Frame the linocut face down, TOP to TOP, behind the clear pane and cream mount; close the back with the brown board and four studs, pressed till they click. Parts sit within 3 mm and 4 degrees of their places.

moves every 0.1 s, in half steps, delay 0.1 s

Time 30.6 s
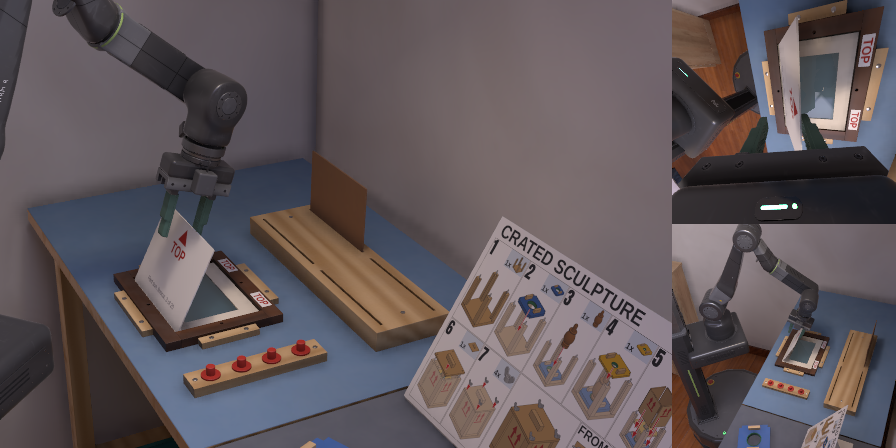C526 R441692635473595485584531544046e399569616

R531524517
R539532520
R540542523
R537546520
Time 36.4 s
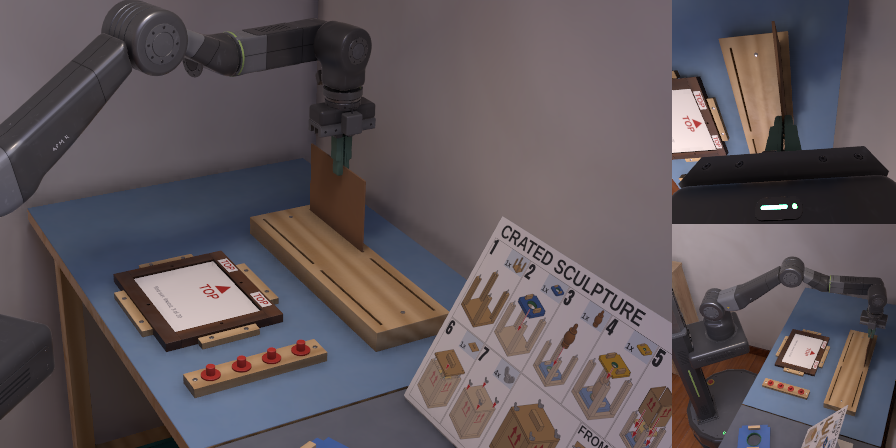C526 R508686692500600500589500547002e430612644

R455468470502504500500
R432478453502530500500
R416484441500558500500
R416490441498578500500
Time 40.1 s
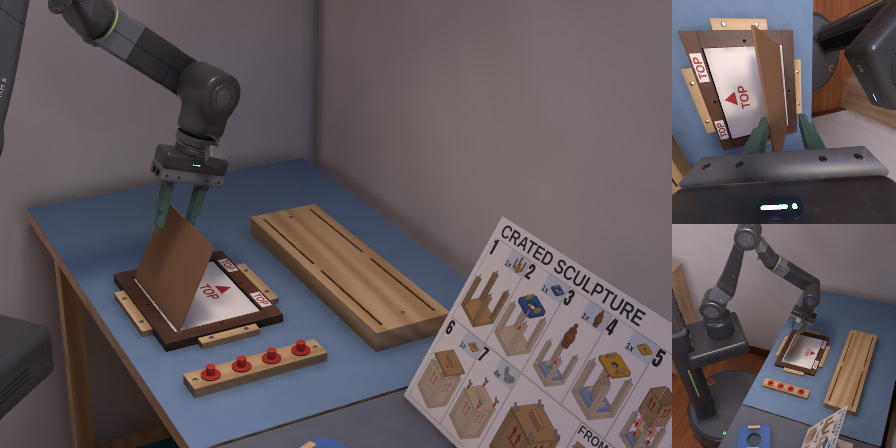C526 R438691642473595485416469455042e397569618

R498498500
R498498498
R500500498
R509506504
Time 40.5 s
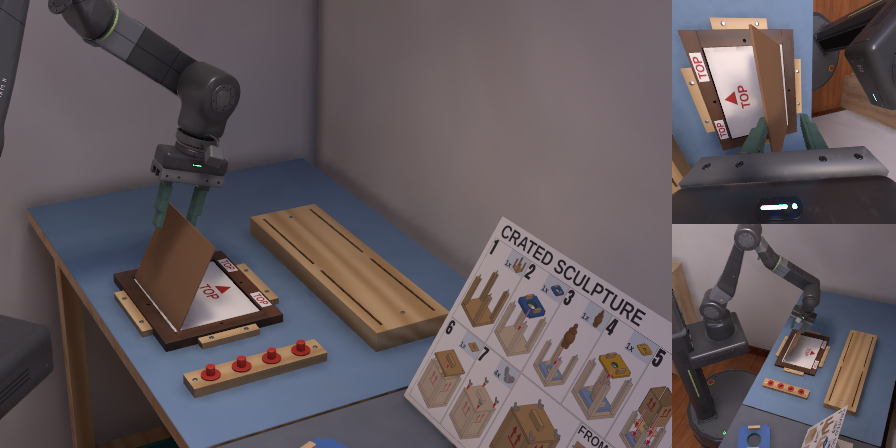C526 R438691642473595486416469455046e397569618

R520512510
R531524517
R539534520
R541542521
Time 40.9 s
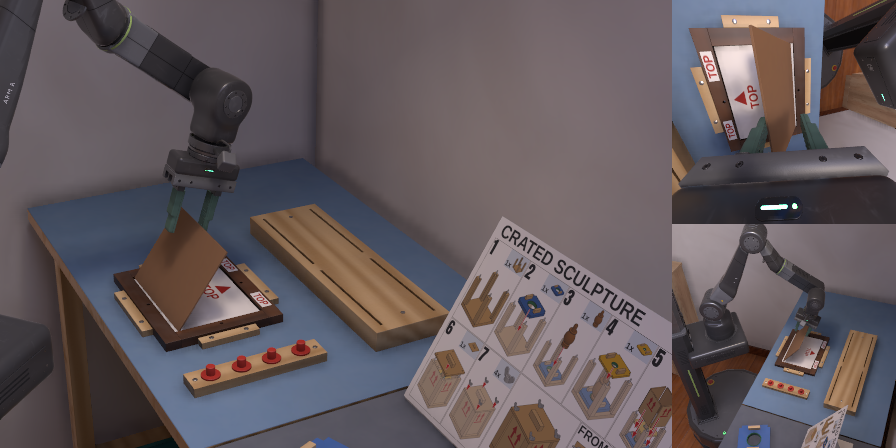C526 R444696645473595485416469455046e401573621

R539548518
R532552515
R526556514
R518558510
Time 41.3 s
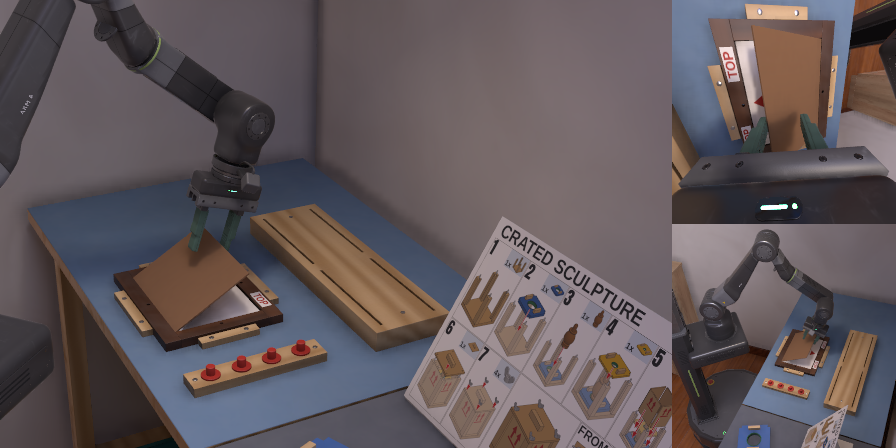C526 R452707649473595485416469455046e411581628

R511556504
R505542503
R502528500
R502512500
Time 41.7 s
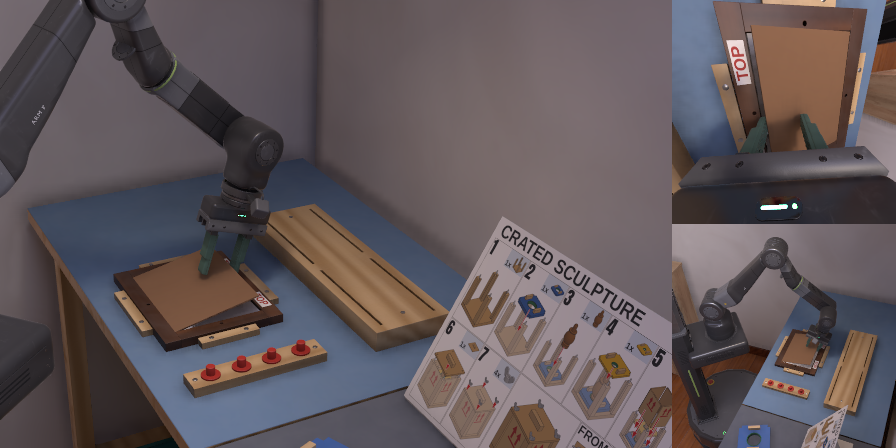C526 R455718650473595485416469455046e418589633

R505502503
R507498506
R507498504
R507498504
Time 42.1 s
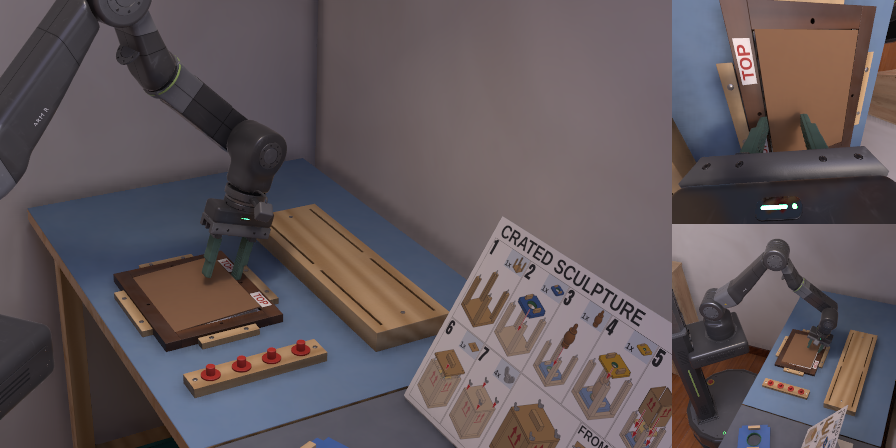C526 R457719651473595486416469455046e419591634

R507498504
hold
hold
R498498500
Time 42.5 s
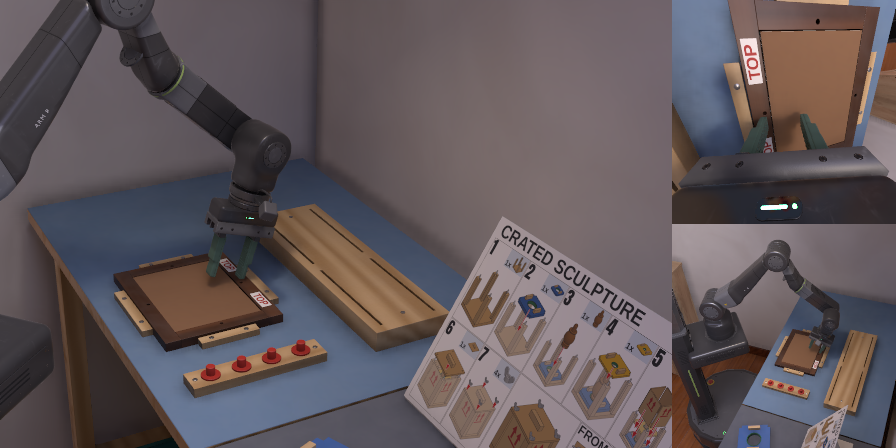C526 R458719652473595485416469455046e420592634

hold
R498496500
R499480496
R505464487500500500482
R520456463503500495500
R535458440504500491500
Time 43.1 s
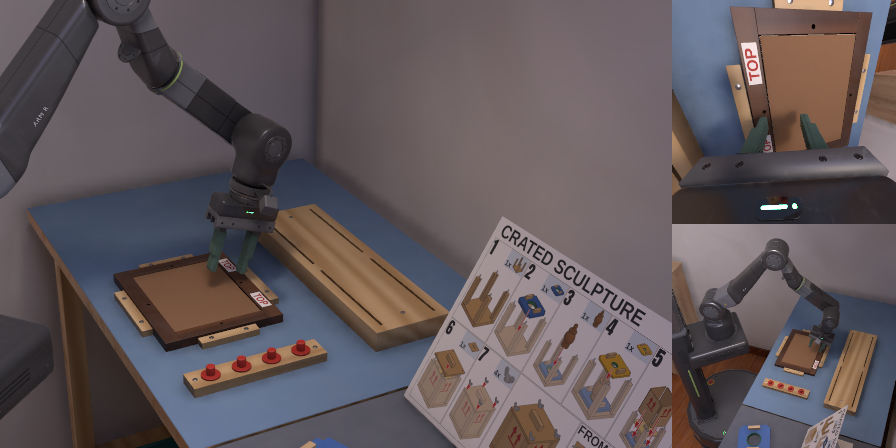C526 R459715651473595486416469455046e419590633

R546476418507500485500
R557498404510502482500
R561506396510502482500
R561508396508500481500
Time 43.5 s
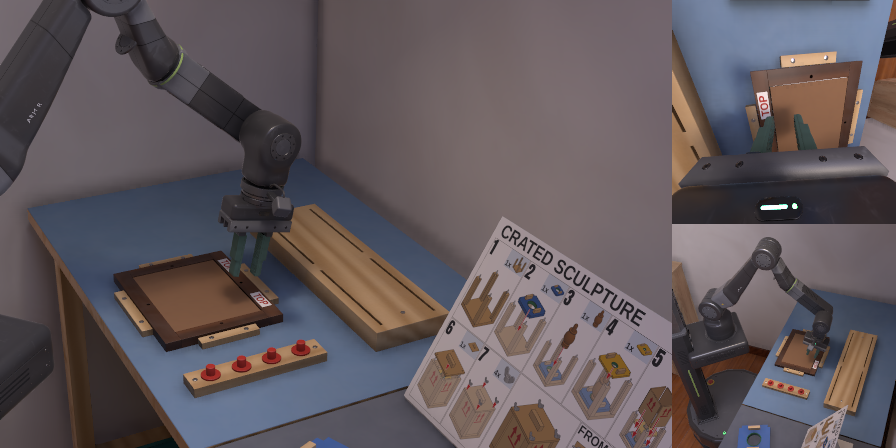C526 R469710634483598491413481454028e420584620

R560508398508498479500
R558508400508500481500
R555508405507500487500
R548510416504500493500
